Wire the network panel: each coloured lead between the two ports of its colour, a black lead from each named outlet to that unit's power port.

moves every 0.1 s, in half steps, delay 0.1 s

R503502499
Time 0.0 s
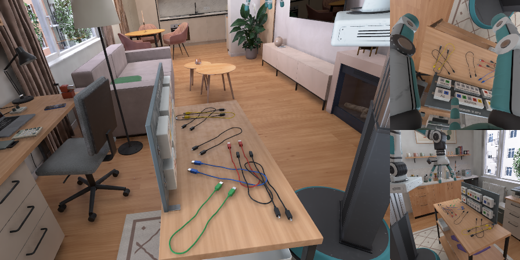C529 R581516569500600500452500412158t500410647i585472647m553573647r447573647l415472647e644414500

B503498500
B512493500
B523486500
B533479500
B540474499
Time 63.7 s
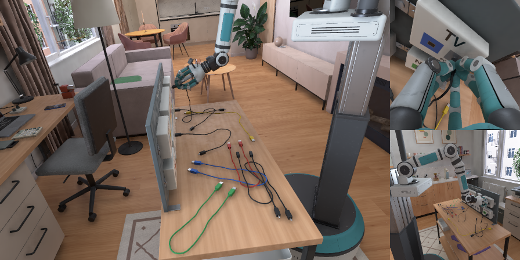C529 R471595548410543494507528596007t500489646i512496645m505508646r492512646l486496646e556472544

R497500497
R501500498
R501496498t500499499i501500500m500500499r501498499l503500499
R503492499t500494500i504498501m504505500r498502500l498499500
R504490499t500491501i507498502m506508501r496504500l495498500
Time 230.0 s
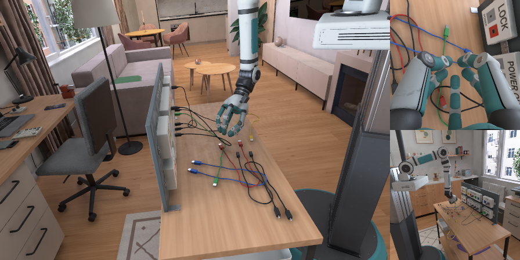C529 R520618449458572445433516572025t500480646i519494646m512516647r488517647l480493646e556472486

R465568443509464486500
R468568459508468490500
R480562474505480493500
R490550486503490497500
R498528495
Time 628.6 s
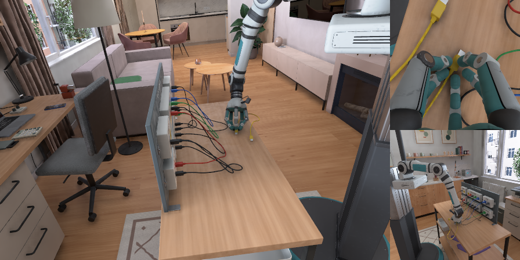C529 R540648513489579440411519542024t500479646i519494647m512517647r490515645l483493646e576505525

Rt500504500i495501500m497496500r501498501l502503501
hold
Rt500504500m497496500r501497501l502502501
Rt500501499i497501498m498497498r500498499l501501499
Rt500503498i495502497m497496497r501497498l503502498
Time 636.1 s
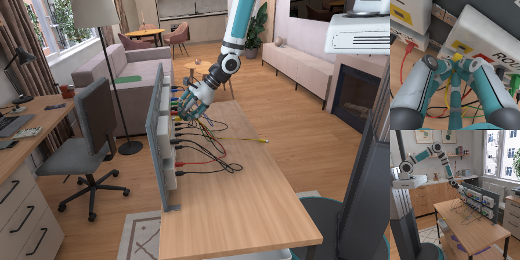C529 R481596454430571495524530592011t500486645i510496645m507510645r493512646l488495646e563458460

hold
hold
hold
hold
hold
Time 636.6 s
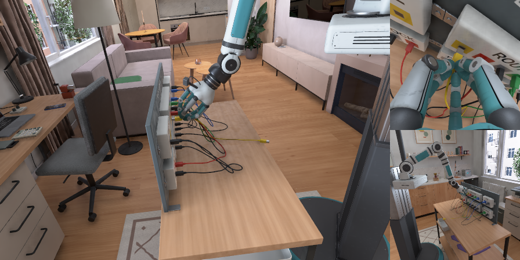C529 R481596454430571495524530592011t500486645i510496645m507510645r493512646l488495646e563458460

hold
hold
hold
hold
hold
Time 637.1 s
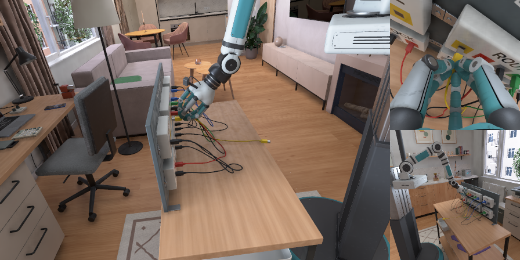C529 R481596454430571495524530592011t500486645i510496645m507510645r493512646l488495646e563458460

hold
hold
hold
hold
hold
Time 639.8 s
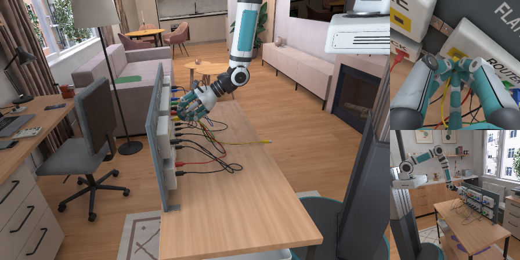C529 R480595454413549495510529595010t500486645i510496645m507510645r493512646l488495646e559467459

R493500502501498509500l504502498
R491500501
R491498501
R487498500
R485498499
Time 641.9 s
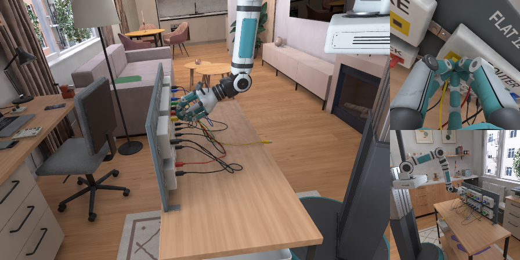C529 R478594454409541494506528596010t500486645i511496645m507510646r493510645l488495646e558471460

R508492501
R512488502r497504501
R516480502
R529474502i501500500
R544472503
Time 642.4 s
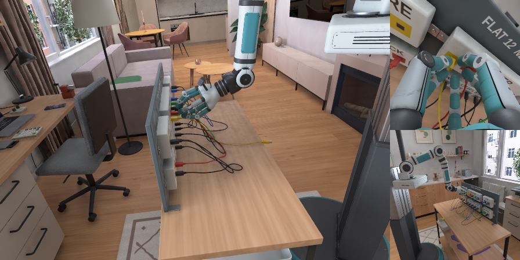C529 R481590454409541494506528596025t500480646i519494647m512516646r488516646l481494647e559467460

R552472504
R557474506
R554482505
R544488503
R525494503
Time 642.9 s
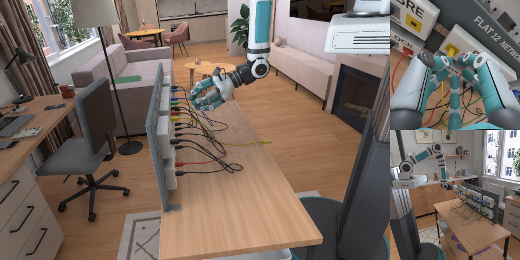C529 R495584455409541494506528596025t500480646i519494647m512517646r488516646l481494647e563458460

hold
hold
hold
R520490503510496497500
R536480507521492490500
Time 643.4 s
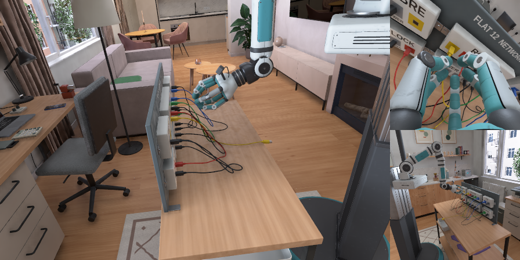C529 R497583455409541494506527596025t500480646i519494647m512517646r488516646l481494647e564457460

R539482510533486486500
R535494510540478485500
R532502512543474482500
R529506513545474482500
R532510512543472482500
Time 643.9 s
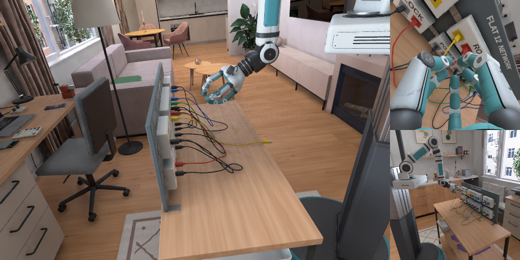C529 R506581458417556495489493599025t500480646i519494647m512517646r488516646l481494647e571447462

R532512512541470481500
R531514513539468480500
R533518514539468480500
R531520515537466479500
R531522515535464479500
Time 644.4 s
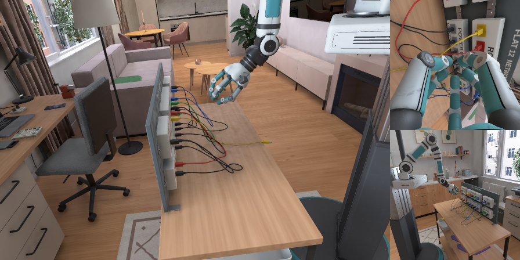C529 R515585461430572496457463582025t500480646i519494647m512517646r488516646l481494647e575441464

R531522515535464479500
R531522513533462480500
R529524513529460479500
R529526515528460476500
R531528515528458476500
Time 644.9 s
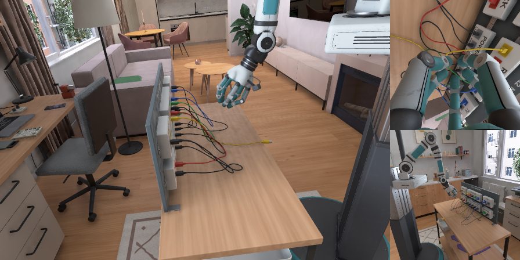C529 R523592465447585498425454547025t500480646i519494647m512517646r488516646l481494647e576440466

R531530515525458477500
R529530515523456478500
R529530515520456475500
R531532515515462469500
R529534515511470464500
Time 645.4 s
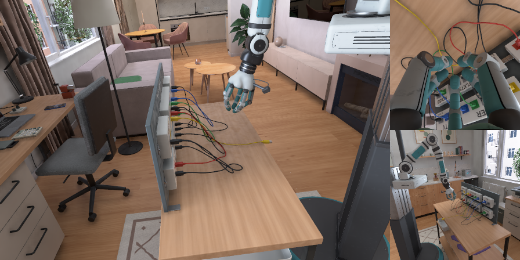C529 R531600469469595500405469503025t500480646i519494647m512517646r488516646l481494647e574442468

R528536517508474460500
R528538517504476459500
R528536517503470463500
R527534514500458470500
R525536513499452474500
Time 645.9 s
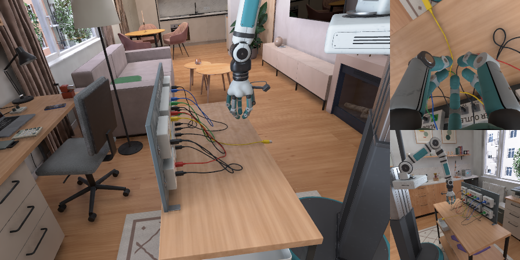C529 R539610473504600501404504474025t500480646i519494647m512517646r488516646l481494647e568450470

R525536513496452475500
R525538513492454474500
R522538515490454475500
R522538515487454476500
R521540512487454476500
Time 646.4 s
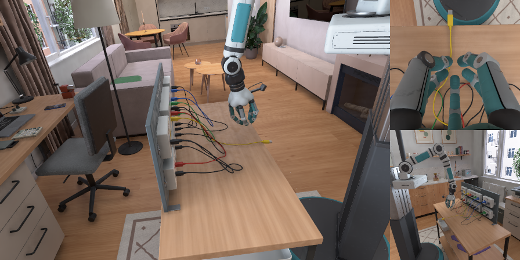C529 R546620477527596502428521434025t500480646i519494647m512517646r488516646l481494647e562462472

R520542509485454476500
R518542509484454475500
R518544509481456476500
R516546508478458477500
R512548507485470484500
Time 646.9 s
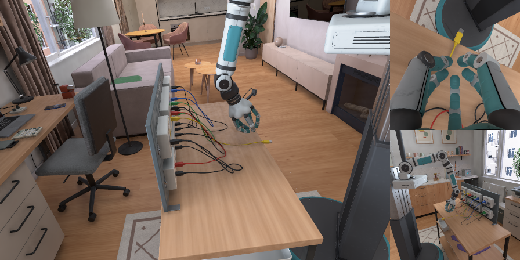C529 R551631479548588503468520407025t500480646i519494647m512517646r488516646l481494647e556479474

R509546505492486493500
R508530503497494497500
hold
hold
hold
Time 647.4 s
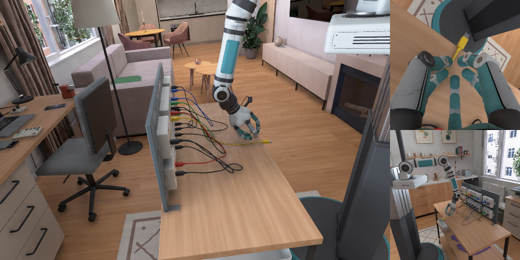C529 R553639480553584503480516403025t500480646i519494647m512517646r488516646l481494647e554491474

R516508502500500500500
R533516502499500496500
R542524502500500494500
R542528502502500494500
R537528503502500494500
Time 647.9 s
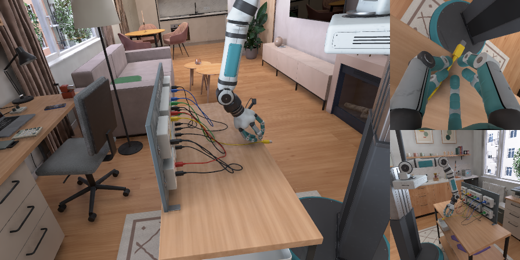C529 R560642480556583503481517403025t500480646i519494647m512517646r488516646l481494647e554493475

R529528502499498496500
R518524502
R510518502500500500500
R506510500
hold
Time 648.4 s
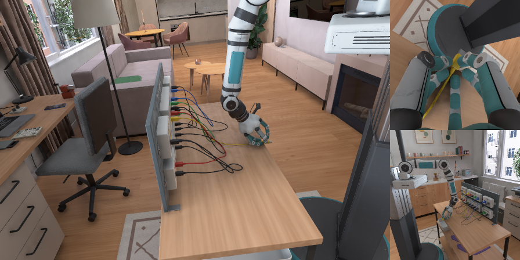C529 R565648480558581504482518403024t500480646i519494647m512517646r489516646l483494646e553499475

Rl497500501
Rt500501500i498501499m499499500r499501501l499500501
Rt500505500i495502500m497496500r501498501l502501501
hold
Rt500504500i496501500m497496500r501497501l503502501
Rt500502499i497501498m498497498r500499499l501501499
Rt500503498i495502497m497496497r502497498l504502498
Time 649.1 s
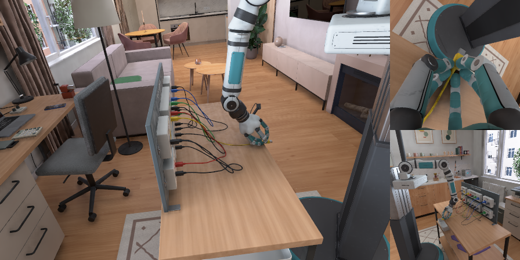C529 R565648480558581504482518403015t500485646i515495647m509513647r492513646l486495646e553499475

Rt500503499r502497498
R502500501m498498499r501497499
R502498501
R502496501
R502494501
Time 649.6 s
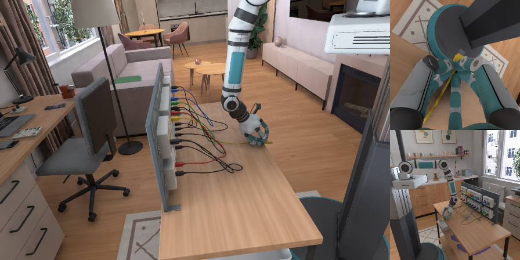C529 R565648480558581504482518403010t500487646i511497645m507510645r493512645l487495645e553499475

R502490501i498500500
R502488501
R502484501
R502478501r501497499
R502472501
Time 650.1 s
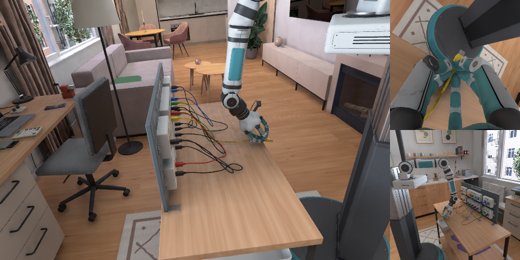C529 R565644480558581504482518403010t500487646i511496645m507510645r493512645l487495645e553496475

R502470501t500501499i498501499
R502482501
Rm499498500
hold
R502500501
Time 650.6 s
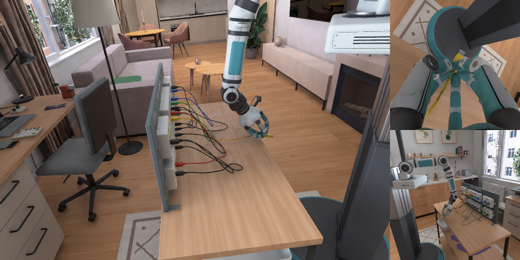C529 R565639480558581504482518403010t500487645i511497645m507510645r493512645l488495645e554490475

hold
R502498501
R494484494503500503500
R483468488504502506500
R481460482509510512500
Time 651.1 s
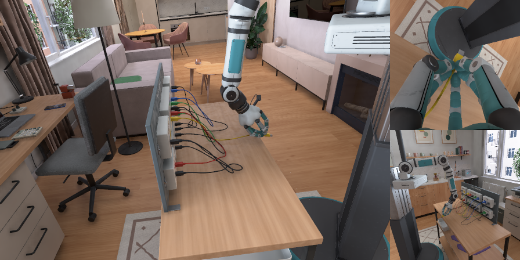C529 R564636479557582505481519404010t500487645i511496645m507510645r493512645l487495645e554489474

R483462483516520514500
R483464483518526515500
R485466482517530517500
R485468482515530516500
R487472483514530516500
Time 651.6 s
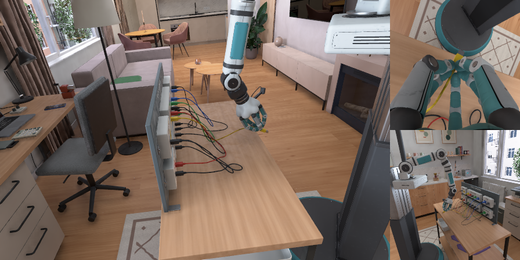C529 R558626474546588506458528414010t500487645i511496645m507510645r493512645l487495645e556475470

R487474483514530516500
R488474481514530516500
R488474481513530517500
R488474481511532517500
R488476481509532516500
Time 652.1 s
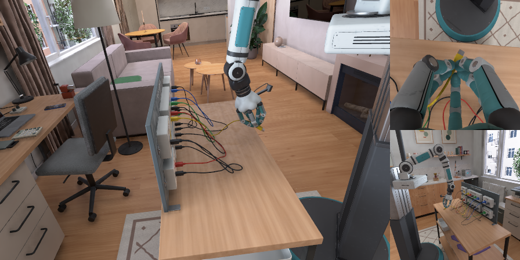C529 R553619469534594507431530434010t500487645i511496645m507510645r493512645l487495645e560464465

R490478481509532516500
R490480481507532515500
R487480483507532515500
R489480483505534515500
R490482481505534517500
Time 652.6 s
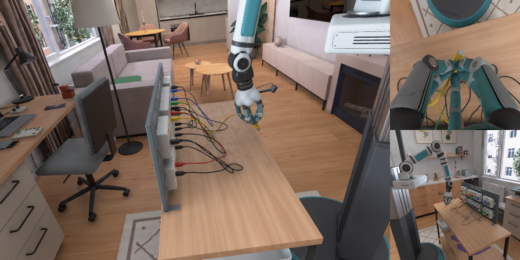C529 R549613464522597506411522461010t500487645i511496645m507510645r493512645l487495645e565456462

R490484481503534516500
R488482481503532514500
R487482483502534513500
R490484481501534515500
R489486483501534515500
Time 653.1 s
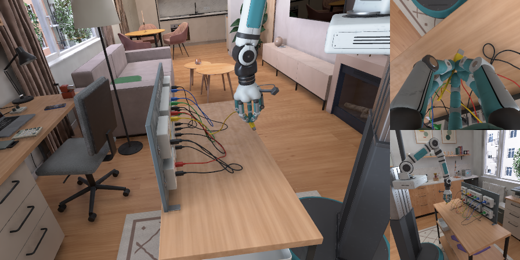C529 R545608458510599503401510493010t500487645i511496645m507510645r493512645l487495645e569449459

R487486483499534515500
R487486483497534514500
R485486482496532516500
R488488481492526521500
R486488480490520526500
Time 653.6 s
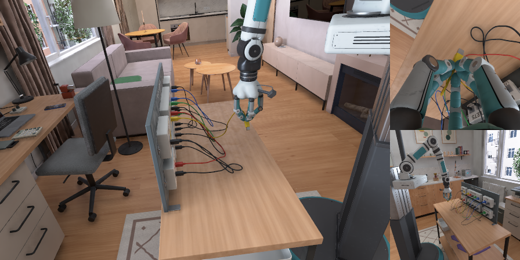C529 R540604453496600501403496523010t500487645i511496645m507510645r493512645l487495645e572445457

R484486479492516529500
R482486479489512530500
R484488479487518525500
R485492482486528516500
R485492484487532512500
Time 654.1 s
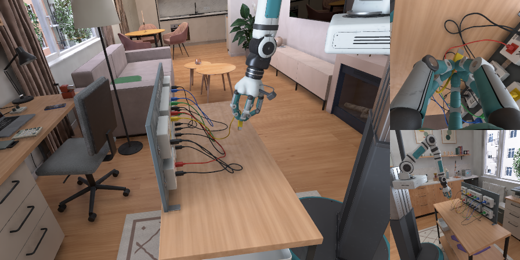C529 R534600447471596494412476542010t500487645i511496645m507510645r493512645l487495645e575442455

R483492483486532510500
R483492483484532509500
R483494483481532510500
R482496485482530508500
R482494485482530508500
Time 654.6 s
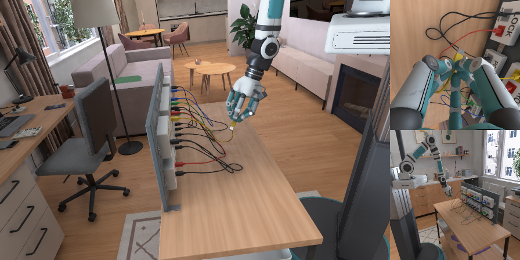C529 R529598443461592491430477567010t500487645i511496645m507510645r493512645l487495645e576442453

R480494484482530508500
R482496485480530508500
R480496484480530508500
R479496486479530510500
R478496485478530509500
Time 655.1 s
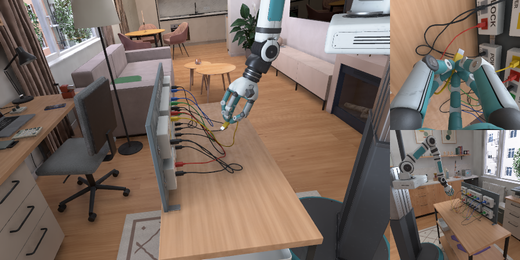C529 R522596438451586488456488589010t500487645i511496645m507510645r493512645l487495645e575443451

R478498485478530507500
R478498485476528506500
R478498485476528506500
R475498487476528506500
R472500488476526506500
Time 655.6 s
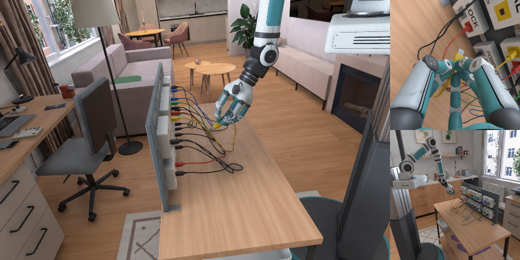C529 R516595434443580485480504598010t500487645i511496645m507510645r493512645l487495645e573446449

R472500488476526508500
R472500488474526508500
R469502487474526508500
R466502488474524508500
R456504486480518508500
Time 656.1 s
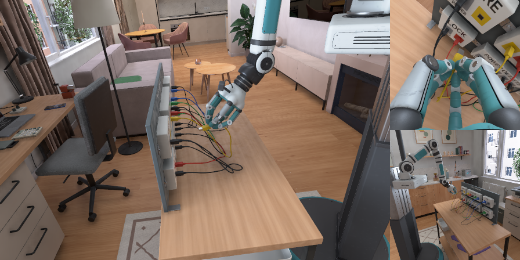C529 R506595430433572482507530595010t500487645i511496645m507510645r493512645l487495645e570451447

R443504486486512510500
R439504486492506510500
R444506490495502509500
R455504494497500509500
R467504497
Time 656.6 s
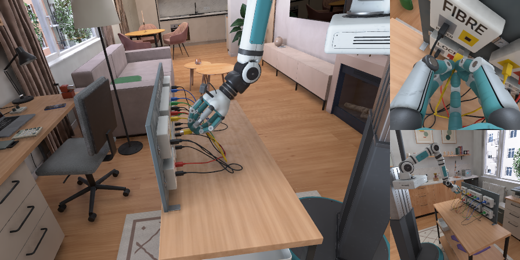C529 R490596426426564481511540591010t500487645i511496645m507510645r493512645l487495645e565458446

R484502498501500504500
hold
hold
R497498501499502497500
R491498501496504492500
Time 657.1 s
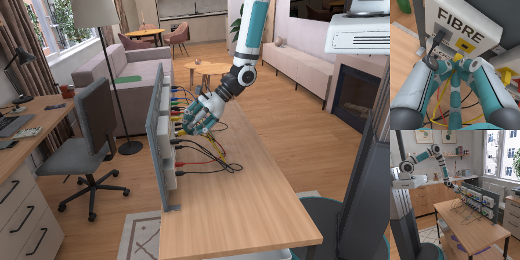C529 R486596426424562481510540591010t500487645i511496645m507510645r493512645l487495645e564461446

R489498502496506492500
R490500503498504493500
R495500502498502495500
hold
hold
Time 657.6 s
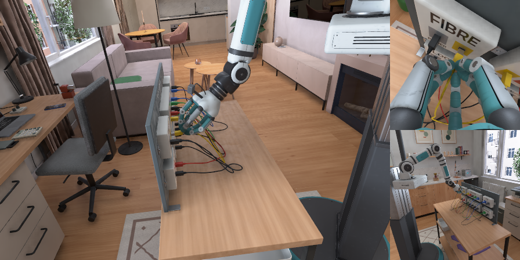C529 R483596426428566482516542589010t500487645i511496645m507510645r493512645l487495645e564460446

hold
R500500500
hold
R500500500
R500500500
R500500500
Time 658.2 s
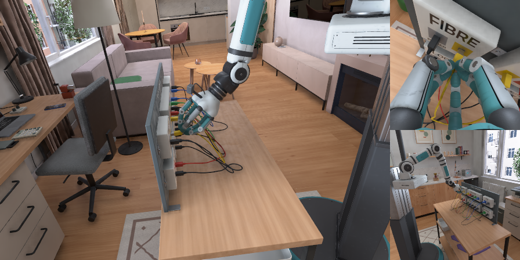C529 R483596426428566482516542589010t500487645i511496645m507510645r493512645l487495645e564460446

hold
hold
R497500501
R496500501501500503500
R497500497508502513500
R499500496513502524500
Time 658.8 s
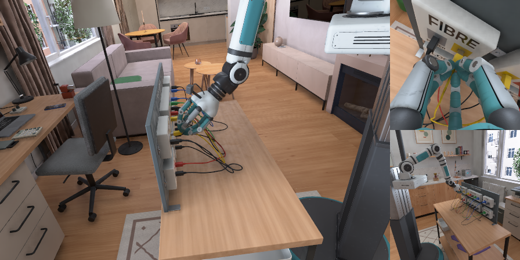C529 R482596426426565483515541590010t500487645i511496645m507510645r493512645l487495645e564461446

R499498496514502531500l503502499
R499498497516502531500
R501500498516502531500
R503500499517502530500
R499500497510502521500
